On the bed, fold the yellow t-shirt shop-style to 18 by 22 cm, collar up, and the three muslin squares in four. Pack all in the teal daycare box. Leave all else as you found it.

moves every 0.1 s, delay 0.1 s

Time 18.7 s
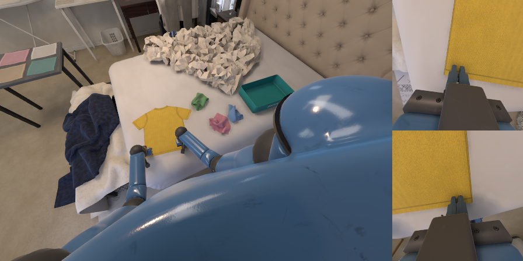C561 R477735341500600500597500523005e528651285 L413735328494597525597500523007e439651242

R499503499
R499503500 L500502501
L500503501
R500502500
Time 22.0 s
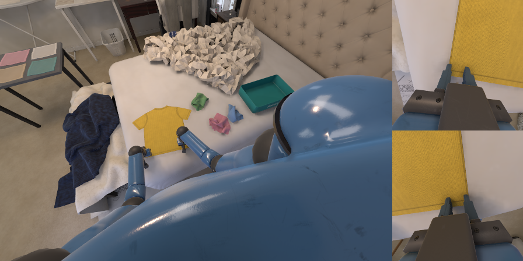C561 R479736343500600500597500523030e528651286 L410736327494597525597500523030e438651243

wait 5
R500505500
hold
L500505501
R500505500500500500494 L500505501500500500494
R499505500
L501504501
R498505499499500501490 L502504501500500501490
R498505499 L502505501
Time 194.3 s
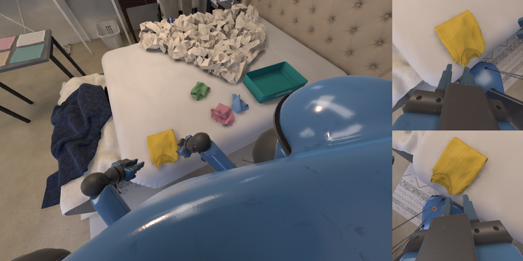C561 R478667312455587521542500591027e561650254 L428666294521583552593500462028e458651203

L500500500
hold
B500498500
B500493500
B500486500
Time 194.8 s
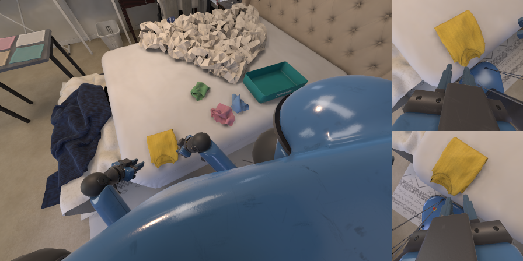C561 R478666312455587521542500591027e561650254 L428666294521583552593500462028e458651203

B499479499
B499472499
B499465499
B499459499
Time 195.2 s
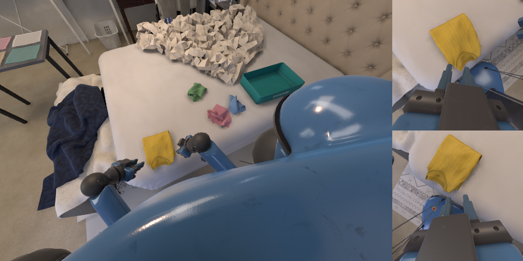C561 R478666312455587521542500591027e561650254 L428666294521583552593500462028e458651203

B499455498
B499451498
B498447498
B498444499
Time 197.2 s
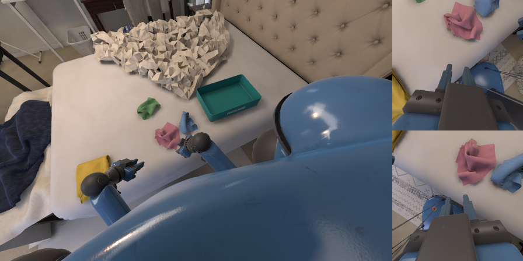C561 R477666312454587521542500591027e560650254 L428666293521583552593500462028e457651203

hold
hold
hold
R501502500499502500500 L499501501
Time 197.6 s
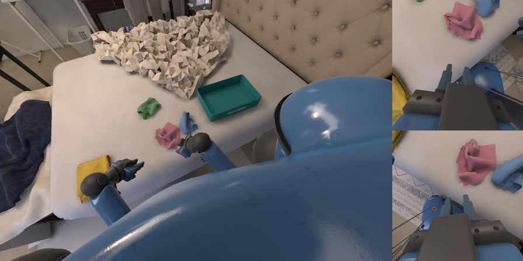C561 R478666312455587521542500591027e561650254 L428666293521583552593500462028e458651203

R500503500499505500500 L497501502500501500500
R499505501498509500500 L496502505499502500500
R500506502497512500500 L495502507499503501500
R500506503496515500500 L494502509499503501500
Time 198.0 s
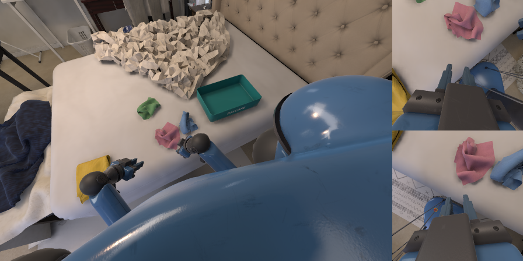C561 R478667312456587523548502588027e561650255 L427666295522583551592500461028e456652205

R500507503495516499500 L494502511499503501500
R500508502495516499500 L495503512498503501500
R499508502496516500500 L496503513498504501500
R499508503496516500500 L497503513499504500500
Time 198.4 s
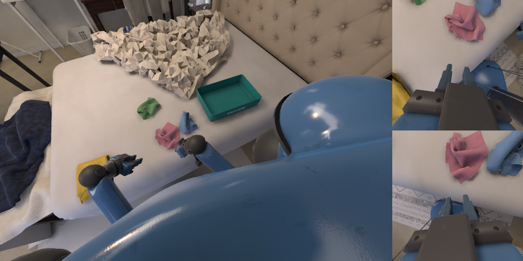C561 R477670313463589526567507574027e560651257 L425666299523585548590501457028e452653211

R499508503495516499500 L497504514499504500500
R499507503495516499500 L498504515498504501500
R498508503496515500500 L498504515498504501500
R498508503496515500500 L499504515499504501500
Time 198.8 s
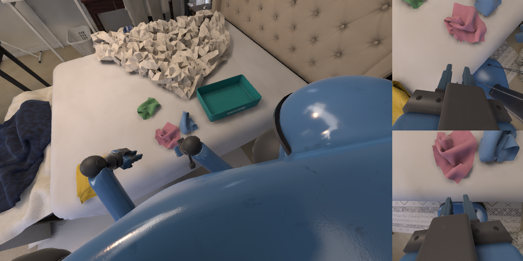C561 R477673314470591528583511554027e557652260 L423668305525586545587500451028e447654218

R498508503496515500500 L500504515499504501500
R498508503496515499500 L500505516498504501500
R498508502496515499500 L500505517498504501500
R497508503496514500500 L501505517498504501500
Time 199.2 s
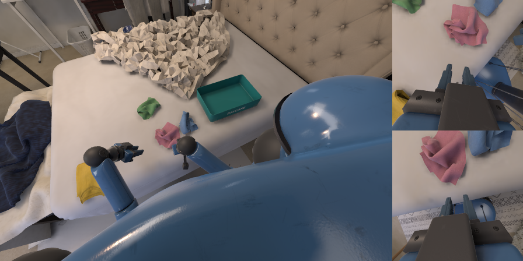C561 R476676316477593529594513533027e554653262 L423669312527587541584500445028e443654225

R497508503496514500500 L502505518498504501500
R496507503496514500500 L504505521498505501500
R495508504496514500500 L506506524498506501500
R494508505496514500500 L508507527498506501500
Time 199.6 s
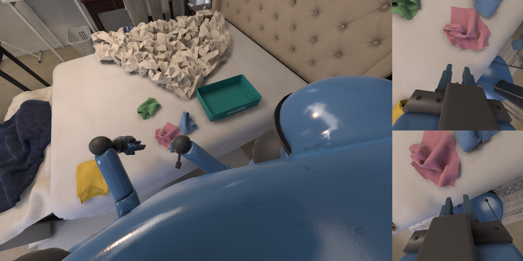C561 R475679317484595527598514511027e550653265 L424671321528589536580499440028e439653234

R494507505496515499500 L510508530498506501500
R493507506496514499500 L513508532498507502500
R493507506496514500500 L514508533497507502500
R494507506496514500500 L515509535497507501500
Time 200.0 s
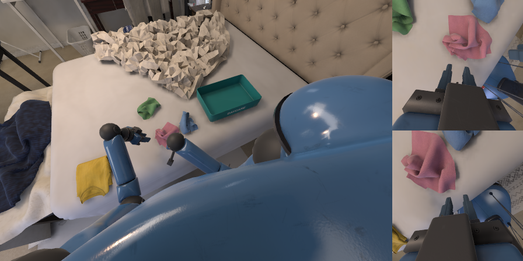C561 R472682319490596524598513488027e543654268 L429674334529591530573499432028e437650245

R493508506496513500500 L516510536498507501500
R493508506496513500500 L517511535498506501500
R494508506497513500500 L517512535498506501500
R494509505497513500500 L517513534498505502500
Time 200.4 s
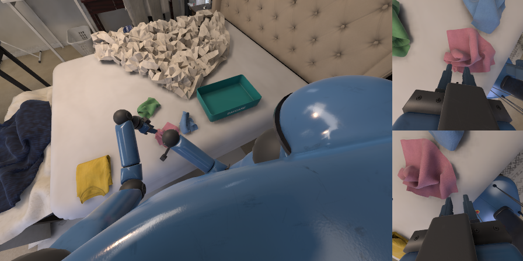C561 R469685322495598520594512467027e537654272 L436678349531592522566496425028e436644260

R495510504496512500500 L517513532498505501500
R496510504497511500500 L517514529499504501500
R496511503497511500500 L515515527500503501500
R497512501497511500500 L514517524
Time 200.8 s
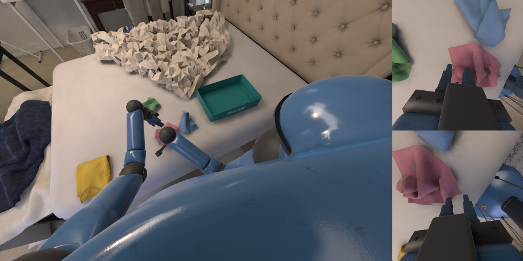C561 R467689324499599516586509449027e533653274 L444684363531594517560495420028e437636274

R499513501497510500500 L513518521
R500516500498509499500 L511521517500500500500
R500517500498507499500 L508522513
R500513500499505500500 L506518508
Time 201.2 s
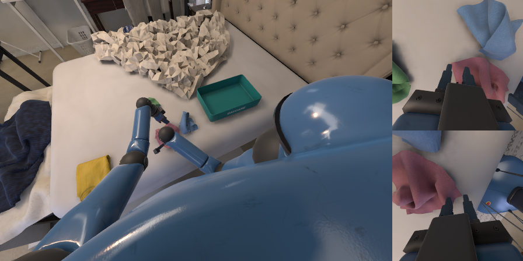C561 R466694325502599511577506436027e531653276 L450692372530594516559495419028e439628284

R500509500499503501500 L503512504
L501506502
R500502499500500500500 L500503501
hold
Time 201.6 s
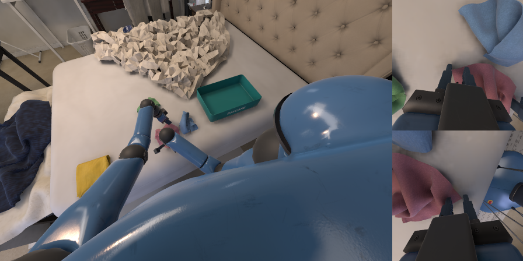C561 R466698325502600509573505432027e531653276 L451697375531594516558495419028e440624288

hold
hold
hold
R500505500 L500505501
R500509501 L500509502
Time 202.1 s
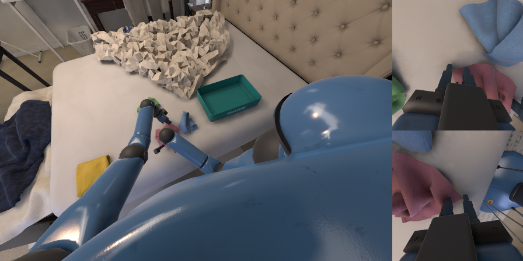C561 R466698325502600510574505432027e531653276 L451697375530594516559495419028e440624288

R499510501 L500510503
R499510500 L500509503
L500506502
R500506500
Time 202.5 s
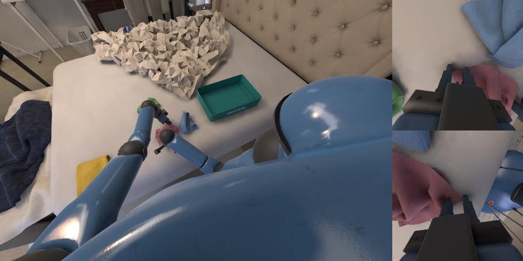C561 R466701325502599510573506432027e531653277 L451700376530594516559495419028e439621291

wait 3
R500505500
hold
L500505501
hold
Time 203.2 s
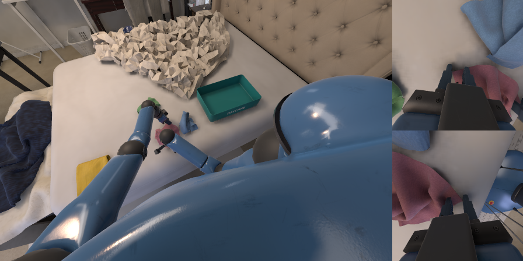C561 R465701325501599510573506432027e531653276 L451700376530594516559495419028e439621291

R500504500
hold
hold
hold
R500505500
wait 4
R500504500499500499497 L500505501500500500496
R499504501 L500504500
R499504501500500500493 L501504500500500500492
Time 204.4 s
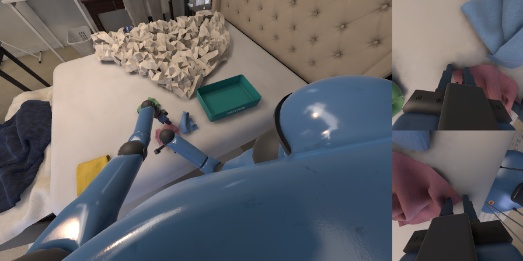C561 R465701325502599510573505432027e531653276 L451700376530594517559495419028e439621291

R499504501500500500500 L501504499
R498504502500500500489 L501505499500500500494
L501505499
R499504502500500499489 L501505499500500500497
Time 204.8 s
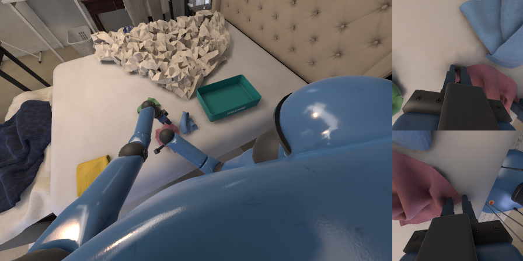C561 R465701326501599510573506432017e531653277 L452700375530594517559495419014e440623290

R499504501499500499494
R499505501499500499495 L501506499500500500497
R500505501 L502505498
R500505501500500499497 L502505499500500500497
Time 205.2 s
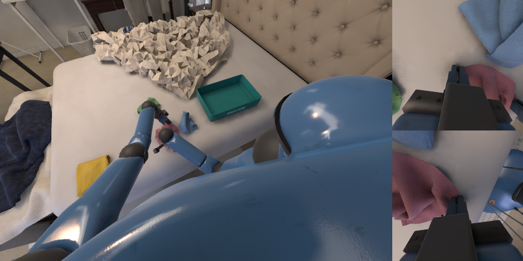C561 R464701326501599510573506432006e530653277 L452700375530594517559496419007e440624289

R499504501 L502506498
R499504501
R499505502 L502505498
R499505502
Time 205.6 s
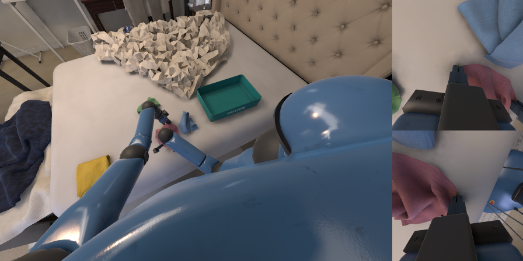C561 R464701327502599510573505432002e529653278 L452700375530594517559496419002e440625288

R499504502 L501506498
L501506499
hold
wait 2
R500501500501498499500 L500503499
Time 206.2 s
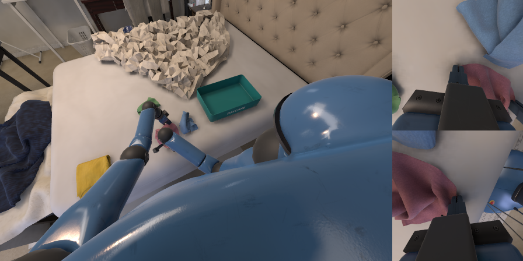C561 R464701327502599510573505432002e529653278 L453700374530594517559496419002e440625288

R500497500502496498500 L498500499500500500500
R499491498503493496500 L496494499502500501500
R499485497504489495500 L494487499504500501500
R500482496505487494500 L492483497504499501500
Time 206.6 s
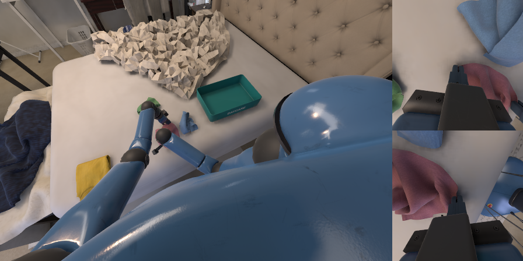C561 R464698326505599514579504439002e529652277 L452698373529594519559498419002e441627284

R500480496506486494500 L490482497504499502500
R499480496505486494500 L489483497504499502500
R499482497505486494500 L489483496504499502500
R499482497505486495500 L488483495504499502500
